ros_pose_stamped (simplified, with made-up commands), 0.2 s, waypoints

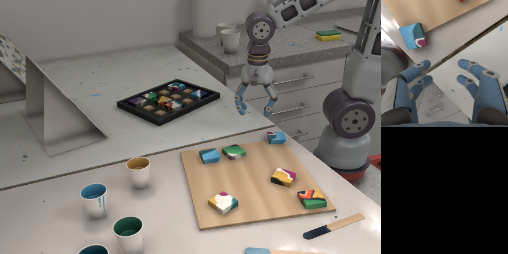R 579 -106 971, 1 -1 -100, 84 -55 2, 53, tips 18 -34 146, 18 35 146, -18 34 146, -18 -34 146. Camera 1116 843 1484, -29 -84 -47, -94 34 -5
pose: {position: {x: 0.5794, y: -0.1061, z: 0.9706}, orientation: {x: 0.880, y: 0.475, z: 0.002, w: 0.008}}
gripper: {position: 0.0529}
thumb: {thumb_x: 0.0184, thumb_y: -0.0343, thumb_z: 0.1465}
index: {index_x: 0.0184, index_y: 0.0346, index_z: 0.1462}
middle: {middle_x: -0.0184, middle_y: 0.0341, middle_z: 0.1464}
ring: {ring_x: -0.0184, ring_y: -0.0339, ring_z: 0.1464}

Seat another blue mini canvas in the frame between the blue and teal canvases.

pose: {position: {x: 0.5668, y: -0.0431, z: 0.9676}, orientation: {x: 0.852, y: 0.524, z: 0.003, w: 0.002}}
gripper: {position: 0.0533}
thumb: {thumb_x: 0.0184, thumb_y: -0.0344, thumb_z: 0.1465}
index: {index_x: 0.0184, index_y: 0.0349, index_z: 0.1462}
middle: {middle_x: -0.0184, middle_y: 0.0339, middle_z: 0.1464}
ring: {ring_x: -0.0184, ring_y: -0.0343, ring_z: 0.1465}
